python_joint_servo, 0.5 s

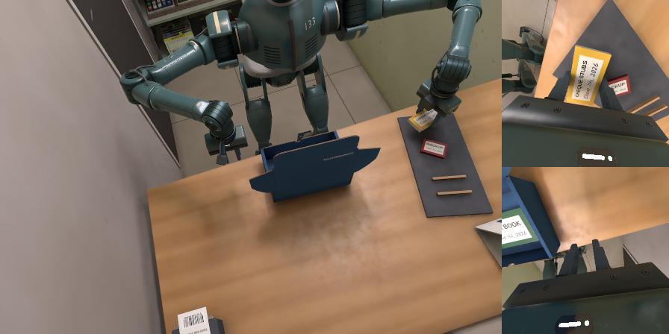R joints 108 57 -95 107 -77 97 -131, 430 -259 122, 0 0 -100, 3 -100 0, 26. L joints 123 71 -122 108 -80 88 -37, 409 369 68, -2 1 -100, 94 33 -1, 52. Torso joints 261. Base. Camera 960 -185 971, -49 -3 -87, 18 98 -13
right.servo_j([1.885, 0.991, -1.662, 1.874, -1.352, 1.685, -2.285])
right.gripper.move(0.026)
left.servo_j([2.151, 1.246, -2.128, 1.893, -1.403, 1.532, -0.645])
left.gripper.move(0.052)
torso.move(0.261)
base.move(0.000, 0.000, 0.000)

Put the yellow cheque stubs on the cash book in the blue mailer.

left.servo_j([2.160, 1.045, -2.056, 1.963, -1.294, 1.508, -0.557])
left.gripper.move(0.047)
